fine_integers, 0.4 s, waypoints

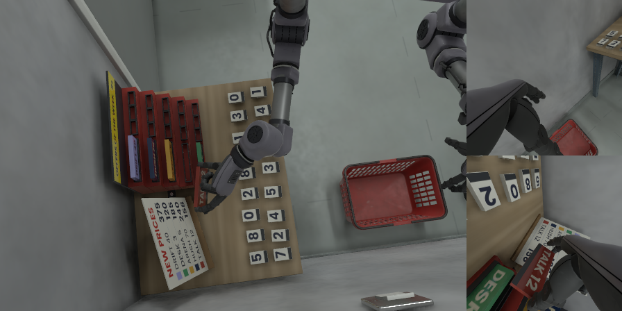R 454 -370 121, 3 -84 -55, 99 10 -10, 96, tips 14 1 126, 28 128 112, 5 122 123, -11 33 67, -26 32 63. L 335 258 187, -17 -8 -98, -98 -10 18, 96, tips 15 12 123, 26 -105 124, 5 -106 125, -16 -106 122, -40 -102 103. Base. Camera 590 -262 1101, -22 -3 -98, -13 99 0
45390,-36982,12052,15045,17529,-9246,9600,1350,146,12572,2837,12761,11234,500,12152,12265,-1061,3270,6727,-2570,3153,6266,33478,25770,18700,22061,-19772,-1076,9600,1501,1199,12308,2592,-10545,12443,500,-10622,12529,-1612,-10634,12168,-3973,-10204,10318,0,0,0

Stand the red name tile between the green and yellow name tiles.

38583,-42041,11028,11012,15499,-10300,9262,1384,1329,12649,2883,12754,11238,500,11011,12641,-1036,3272,6771,-2526,3167,6266,33414,25710,18671,22067,-19774,-1072,9600,1500,1198,12308,2592,-10544,12443,500,-10621,12530,-1612,-10634,12168,-3973,-10203,10318,-2,-1,1
